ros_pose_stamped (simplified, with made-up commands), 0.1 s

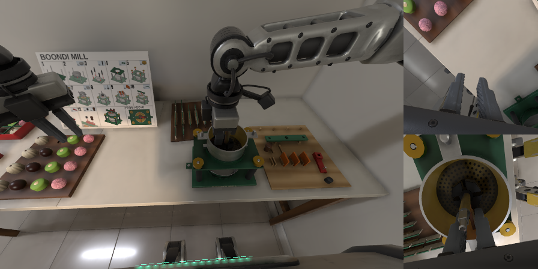R 353 -63 1008, 0 0 -100, -100 2 0, 14. L 341 290 1061, 1 0 -100, 57 -82 0, 20. Base. Camera 118 -4 1294, 66 -4 -75, -6 -100 0
right_pose: {position: {x: 0.3534, y: -0.0631, z: 1.0084}, orientation: {x: 0.699, y: -0.715, z: 0.002, w: 0.001}}
right_gripper: {position: 0.0138}
left_pose: {position: {x: 0.3410, y: 0.2899, z: 1.0611}, orientation: {x: 0.954, y: 0.300, z: 0.003, w: 0.001}}
left_gripper: {position: 0.0202}
base: {forward: 0.0000, left: 0.0000, turn_left: 0.000}

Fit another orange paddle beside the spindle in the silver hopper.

right_pose: {position: {x: 0.3543, y: -0.0635, z: 1.0545}, orientation: {x: 0.699, y: -0.715, z: 0.001, w: 0.000}}
left_pose: {position: {x: 0.3409, y: 0.2899, z: 1.0612}, orientation: {x: 0.954, y: 0.300, z: 0.003, w: 0.001}}
base: {forward: -0.0001, left: 0.0000, turn_left: 0.000}
